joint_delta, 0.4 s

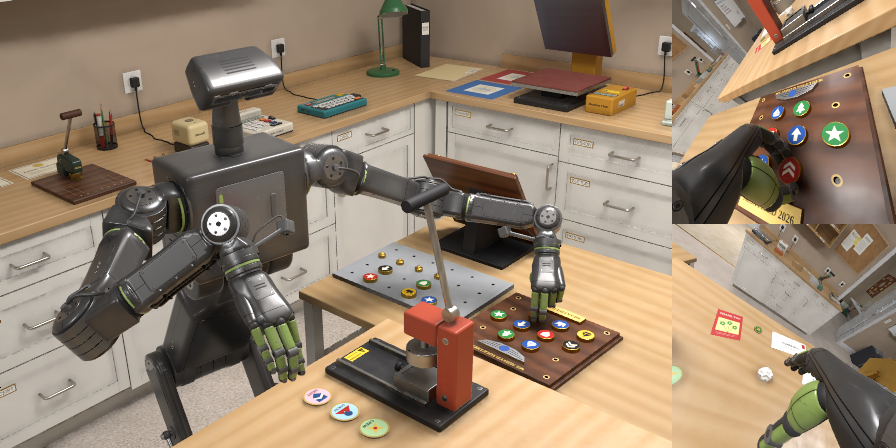R joints 71 43 -45 113 -125 103 -131, 505 -203 1114, 0 0 -100, 100 0 0, 96, tips 15 -12 123, 21 106 124, 4 106 125, -13 107 122, -28 104 102. L joints 11 62 5 52 95 -82 -87, 378 594 837, 0 0 -100, -68 73 0, 33, tips 14 -21 124, 24 -69 125, 6 -68 125, -10 -43 56, -22 -42 51. Torso joints 452. Base. Camera 1467 -764 1822, -75 53 -40, 59 80 -4

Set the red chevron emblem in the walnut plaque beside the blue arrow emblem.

Rt500500500 L500500500501500500501508t500505500i500495500m500495500r500501500l500500500
